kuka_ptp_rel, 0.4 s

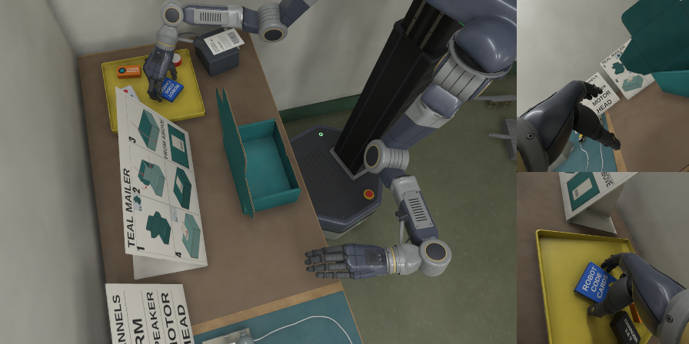R joints 41 35 -16 61 41 -76 -60, 553 -382 18, 0 0 -100, 87 50 0, 84, tips 15 -3 124, 24 96 125, 6 96 125, -10 40 66, -21 39 59. L joints 15 22 47 87 62 -97 -80, 486 356 140, 55 -34 -76, -66 39 -64, 96, tips 15 12 123, 21 -106 124, 4 -106 125, -13 -107 122, -28 -104 102. Torso joints 594. Base. Camera 781 410 1058, -28 -33 -90, -84 54 6

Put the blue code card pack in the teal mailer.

R: PTP_REL {A1 -0.02, A2 -0.01, A3 0.00, A4 0.16, A5 -0.04, A6 -0.11, A7 0.13}
R: GRIP(75.3)
R: SET_thumb({thumb_x -0.1, thumb_y 4.7, thumb_z 0.0})
R: SET_index({index_x 0.0, index_y -4.8, index_z 0.0})
R: SET_middle({middle_x 0.3, middle_y -5.1, middle_z -0.4})
